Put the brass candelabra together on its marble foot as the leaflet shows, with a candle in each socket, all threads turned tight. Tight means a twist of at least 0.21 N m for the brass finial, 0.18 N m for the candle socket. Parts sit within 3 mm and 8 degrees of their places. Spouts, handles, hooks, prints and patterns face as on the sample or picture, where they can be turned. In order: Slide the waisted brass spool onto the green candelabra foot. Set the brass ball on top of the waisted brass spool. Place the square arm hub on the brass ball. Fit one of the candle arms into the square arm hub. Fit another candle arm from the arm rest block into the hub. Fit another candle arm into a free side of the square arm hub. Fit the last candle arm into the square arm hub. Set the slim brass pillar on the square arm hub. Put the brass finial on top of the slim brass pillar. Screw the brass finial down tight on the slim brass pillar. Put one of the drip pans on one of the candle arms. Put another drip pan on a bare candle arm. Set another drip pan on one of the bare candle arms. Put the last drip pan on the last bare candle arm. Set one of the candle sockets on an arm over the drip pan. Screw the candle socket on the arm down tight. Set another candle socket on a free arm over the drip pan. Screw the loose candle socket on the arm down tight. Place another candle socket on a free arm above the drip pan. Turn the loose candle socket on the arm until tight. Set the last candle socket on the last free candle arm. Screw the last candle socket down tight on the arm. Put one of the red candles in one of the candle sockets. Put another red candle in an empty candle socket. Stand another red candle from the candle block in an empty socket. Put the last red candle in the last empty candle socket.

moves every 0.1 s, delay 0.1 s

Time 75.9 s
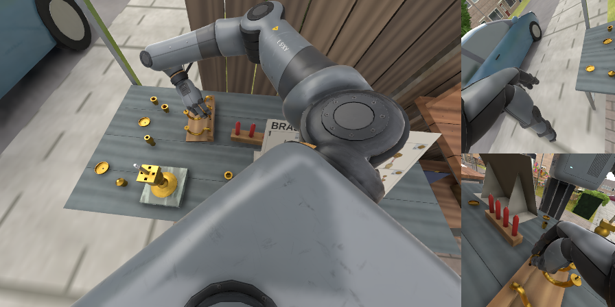C564 R477617356540592497527485405002t516537623i524556625m506556624r487542556e520543346 L357538214499600500563500422096t517513622i529394623m506393625r482393621e412552144 E461564

R508477486500502501500
R512467476500502501500
R514464467500502500500e529474504
R512464462499501500500e527474501
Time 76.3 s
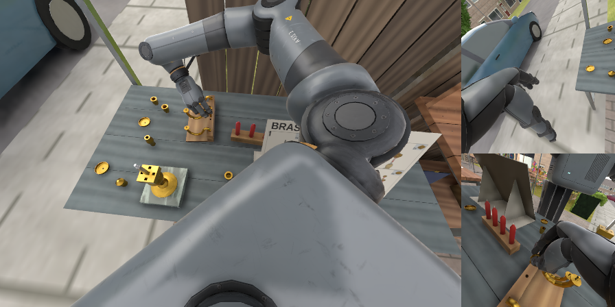C564 R480609350539592497526486404002t516537623i524556625m506556624r487542556e528537348 L357538214499600500563500422096t517513622i529394623m506393625r482393621e412552144 E461564

R509466458499499500500e522476499
R507470454499496500500
R505471452499494500500
R502475450499493500500
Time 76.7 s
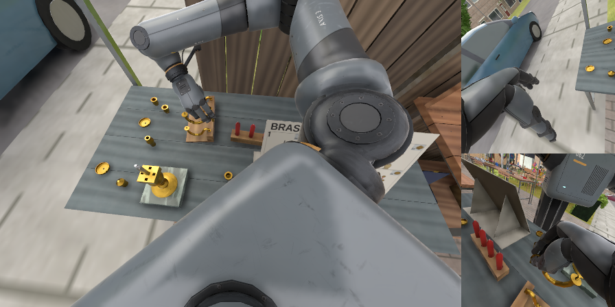C564 R484595333539592498528486405002t516537623i524556625m506556624r487542556e537528348 L357539214499600500563500422096t517513622i529394623m506393625r482393621e413553144 E461564

R500477449499492500500
R498480448499490500500e487489498
R495482447498488501500e478489497
R493484446498487501500e469491495
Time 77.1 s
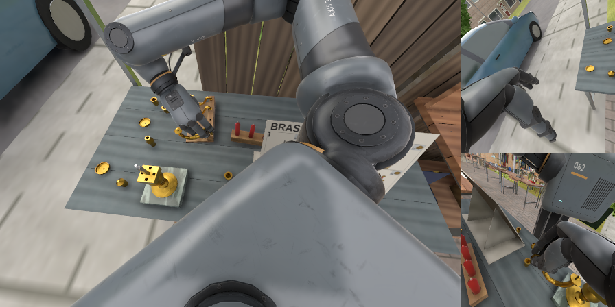C564 R484585311538592503540486409002t516537623i524556625m506556624r487542556e535523347 L357539214499600500563500422096t517513622i529394623m506393625r482393621e412553144 E461564

R491487446499485500500t504519493i499489496m500491496r500501500e460494493
R488489447499484500500e453497490
R486492449499483500500e448498485
R484495454499482500500e447500480
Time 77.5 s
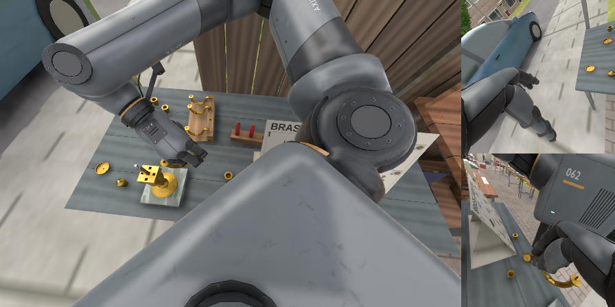C564 R481579289537592510559485421002t517537623i524556625m506555624r486543556e519520344 L357539214499600500563500422096t517513622i529394623m506393625r482393621e413553144 E461564

R483497459499481501500e449501476
R482499464499481501500e453503473
R481501470499482501500e457504471
R480503476499482500500e462505470
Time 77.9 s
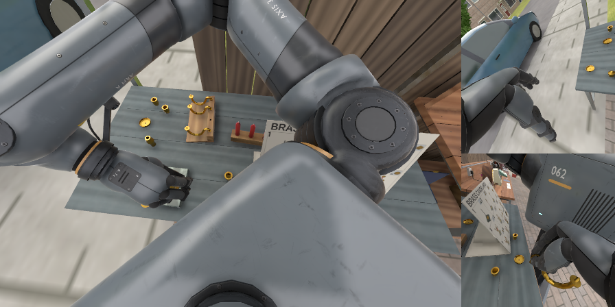C564 R473578271532593519579485440002t517537623i524557625m506555624r486543556e497520334 L357539214499600500563500422096t517513622i529394623m506393625r482393621e413553144 E461564

R478504481499481500500e467505470
R477507488499481500500e472508472
R476508493499482501500e477500472
R475510501499482501500e482489472
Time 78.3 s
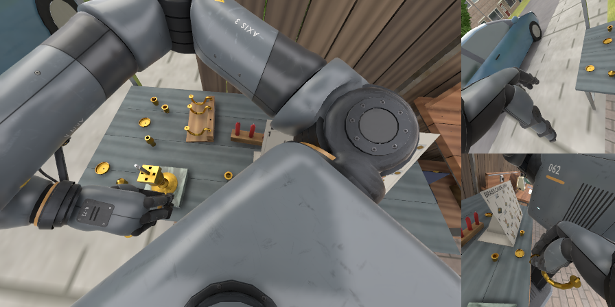C564 R464580263526593526592484464002t517537623i524557625m506555624r486543556e482522321 L357539214499600500563500422096t517513622i529394623m506393625r482393621e413553144 E461564

R474510507500481501500e486483472
R472512515500481500500e489484474
R471513523500481500500e492485477
R473513528500483501500e496484482
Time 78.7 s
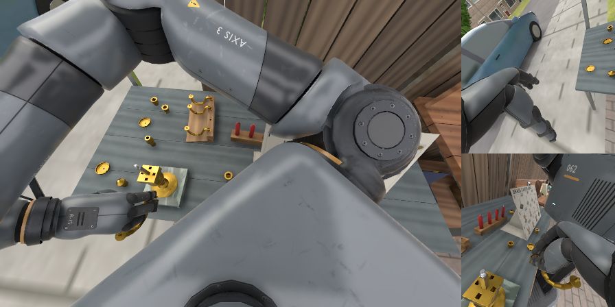C564 R452585266518593532598484491002t517537623i524557625m506555624r486543556e475517309 L357539214499600500563500422096t517513622i529394623m506393625r482393621e413553144 E461564

R476512529499486501500e498485486
R483508523500490501500e499489490
R491504515500494501500e500493494
R496502507e501497499
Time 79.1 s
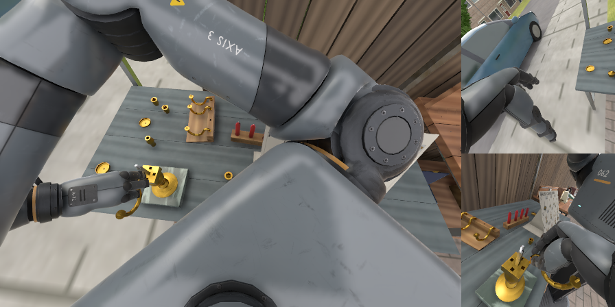C564 R442590277512593534598484511002t517537623i524557625m506555624r486543556e474512302 L357539214499600500563500422096t517513622i529394623m506393625r482393621e413553144 E461564

Re500499500
hold
hold
R499504500500496499500
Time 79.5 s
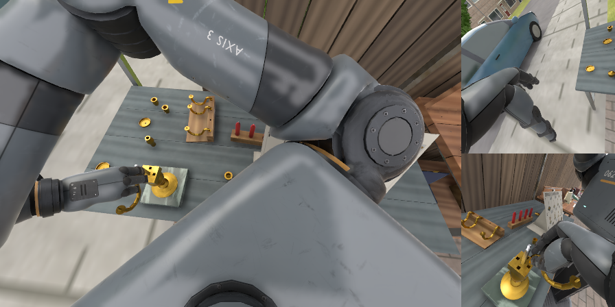C564 R440591279510593534598484513002t517537623i524557625m506555624r486543556e474511302 L357539214499600500563500422096t517513622i529394623m506393625r482393621e413553144 E461564

R498507501499493497500t502518493
R498506501499495498500
hold
hold
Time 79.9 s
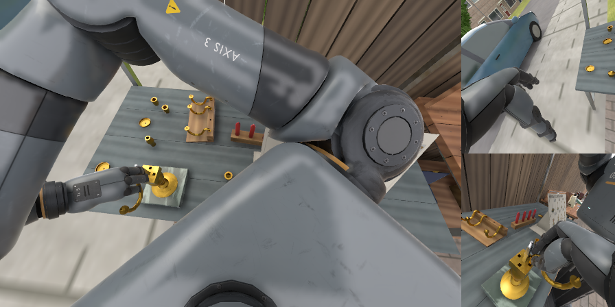C564 R440593279510593534596482520002t517537623i524556625m506555624r486543556e473513301 L357539214499600500563500422096t517513622i529394623m506393625r482393621e413553144 E461564

hold
R500502500
R500505500499500499500
R500507500
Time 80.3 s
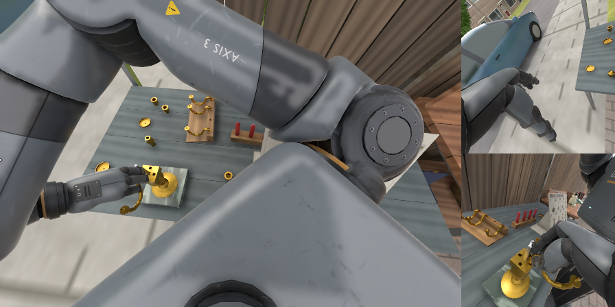C564 R440594279510593534596482520002t517537623i524556625m506555624r486543556e473513301 L357539214499600500563500422096t517513622i529394623m506393625r482393621e413553144 E461564

R500506500
hold
hold
hold
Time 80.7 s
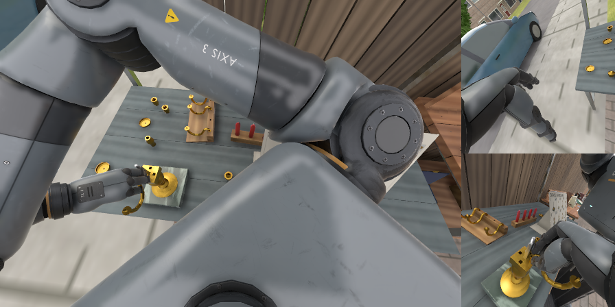C564 R440595279511594534596481520002t517537623i524556625m506555624r486543556e472515301 L357539214499600500563500422096t517513622i529394623m506393625r482393621e413553144 E461564

R500504500
R500508500
R500510501
R500511501e497505497
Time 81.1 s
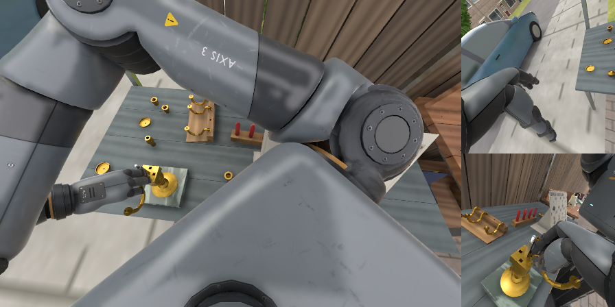C564 R439597279511593534596481520002t517537623i524557625m506555624r486543556e472516301 L357539214499600500563500422096t517513622i529394623m506393625r482393621e413553144 E461564

R500511501e497504496
R500510501
R500508501
hold
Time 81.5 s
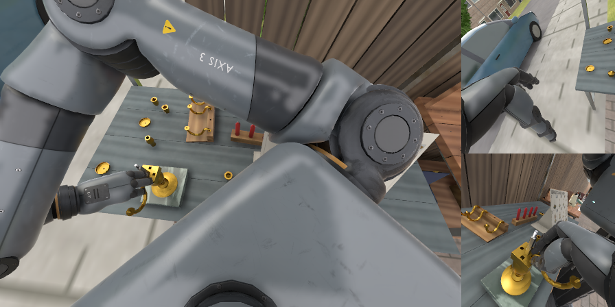C564 R439599279511593534596481520002t517538623i524557625m506555624r486543556e471517300 L357539214499600500563500422096t517513622i529394623m506393625r482393621e413553144 E461564

hold
hold
R501504501t501509497i500494498m500496498
R501501501t500499500i500499500m500499500
R500500501i500501500m500501500
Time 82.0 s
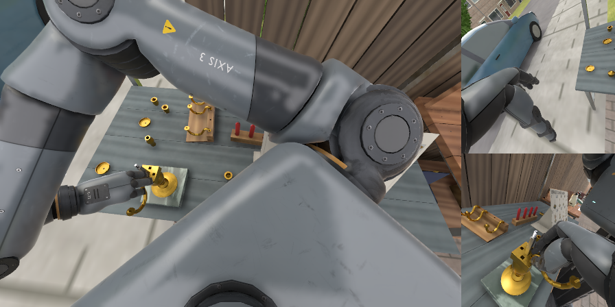C564 R439599279511593534596482520003t516537623i524557625m506555624r486543556e471517300 L357539214499600500563500422096t517513622i529394623m506393625r482393621e413553144 E461564

R500500501t500499500i500502500m500502500
R500499500t500499500i500502500m500502500
R500498499t500498500i500503500m500503500
Rt500494500i501506500m500507500r500499504
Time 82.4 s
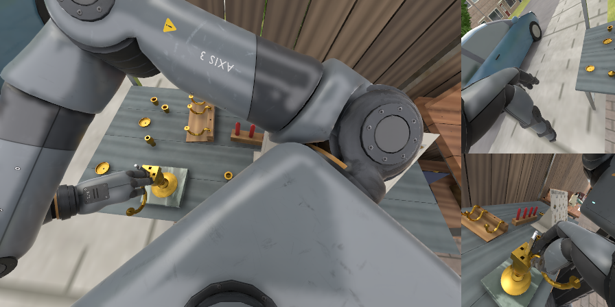C564 R439599279511594533596481520007t516535623i525559625m506558625r486543556e471517300 L357539214499600500563500422096t517513622i529394623m506393625r482393621e413553144 E461564

Ri500504500m500506500r500497506
Rt500497500r500497507
Rm500501500r500499505
R500498500r500500504
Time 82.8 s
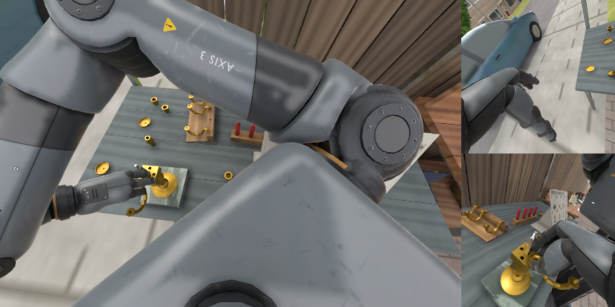C564 R439598279511594533596482520017t516530623i525564625m506564625r487540563e471517300 L357539214499600500563500422096t517513622i529394623m506393625r482393621e413553144 E461564

R499490497r500500503
R499482494
R503476494
R509474498500499500500e508478501
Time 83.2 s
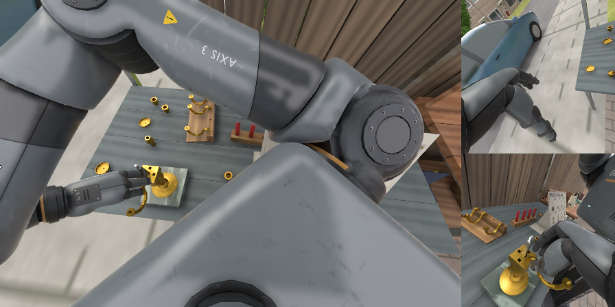C564 R439593277511594533596482520017t516530623i525564625m506564625r487540566e472515300 L357539214499600500563500422096t517513622i529394623m506393625r482393621e413553144 E461564

R521476510501497500500e516464504
R534479522501497500500e525461515
R539482532e532468527
R537484538500501500500e535476531
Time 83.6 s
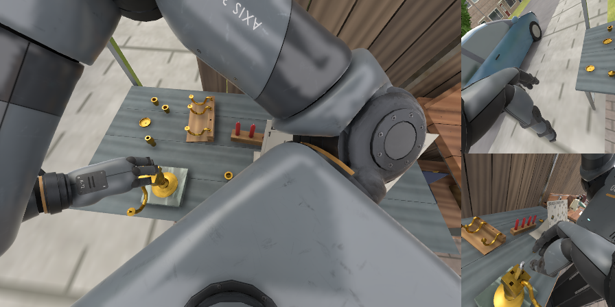C564 R450584283509593535595482524017t516530623i525564625m506564625r487540567e479502304 L357539214499600500563500422096t517513622i529394623m506393625r482393621e413553144 E461564

R534487541500504500500e536482531
R532489543501507500500e537486530
R529491545501509500500e538490528
R527493547501511500500e538494526
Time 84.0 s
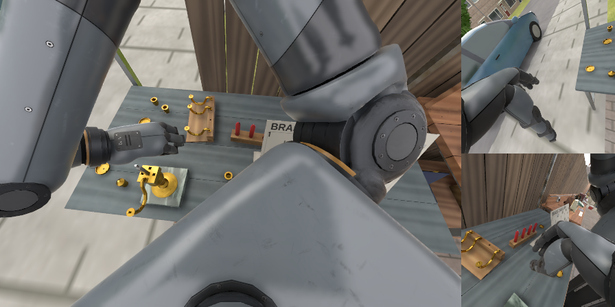C564 R464578300510593535597483517017t516530623i525564625m506564625r487540567e494493317 L357539214499600500563500422096t517513622i529394623m506393625r482393621e413553144 E461564

R525496549501513500500e536498524
R523499551501514500500e532495516
R520501551501516500500e527494509
R518502550502517500500e523500510
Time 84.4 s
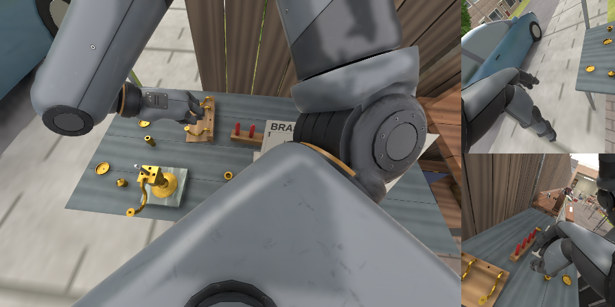C564 R474577321516593532599484498017t516530623i525564625m506564625r487540567e510491326 L357539214499600500563500422096t517513622i529394623m506393625r482393621e413553144 E461564

R515505549502518500500e518507513
R513508548502518500500e513511514
R510509545502518500500e508514513
R508511541501519500500e504515511
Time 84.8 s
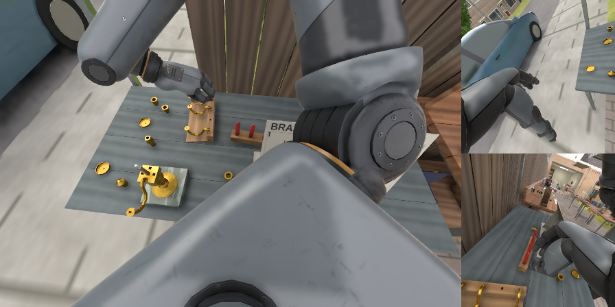C564 R481579342524593529594484471017t516530623i525564625m506564625r487540567e518493331 L357539214499600500563500422096t517513622i529394623m506393625r482393621e413553144 E461564

R506513538501519501500e499517510
R503514535502518500500
R501516531502518500500
R500518529501518500500
